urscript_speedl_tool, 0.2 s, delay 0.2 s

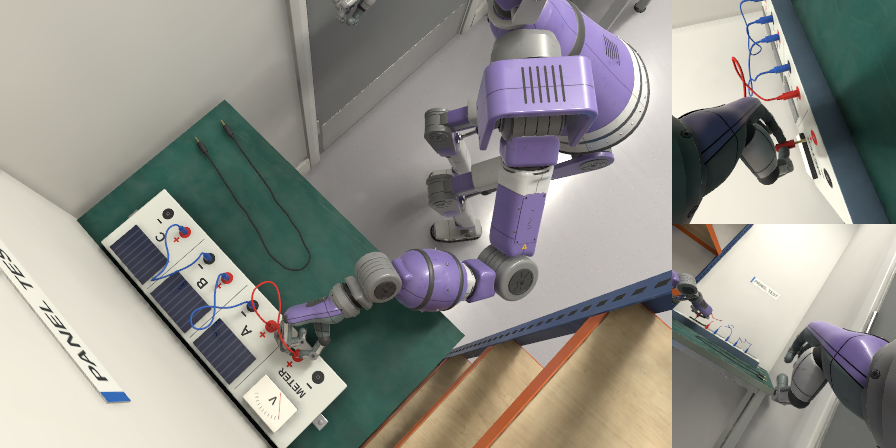R 6 1031 778, -56 57 -60, -39 -82 -42, 11, tips 18 29 106, 18 66 108, 6 44 74, -10 40 66. L -87 1036 55, -27 40 -87, 96 6 -27, 1, tips 17 -34 107, 19 -55 108, 7 -46 63, -10 -44 56. Base. Camera 1123, -1 96 29, 100 1 0

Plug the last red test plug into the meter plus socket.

speedl(in_tool([0.000, 0.000, 0.000, 0.00, 0.00, 0.00]), a=5) # right
rq_move(225) # right
set_thumb([0.000, 0.000, 0.000]) # right
set_index([0.000, 0.000, 0.000]) # right
set_middle([0.000, 0.000, 0.000]) # right
set_ring([0.000, 0.000, 0.000]) # right
speedl(in_tool([0.020, 0.003, 0.009, 0.01, 0.00, -0.02]), a=5) # left
rq_move(255) # left
set_thumb([0.000, 0.000, 0.000]) # left
set_index([0.000, 0.000, 0.000]) # left
set_middle([0.000, 0.000, 0.000]) # left
set_ring([0.000, 0.000, 0.000]) # left
set_base([0.000, 0.000, 0.00])
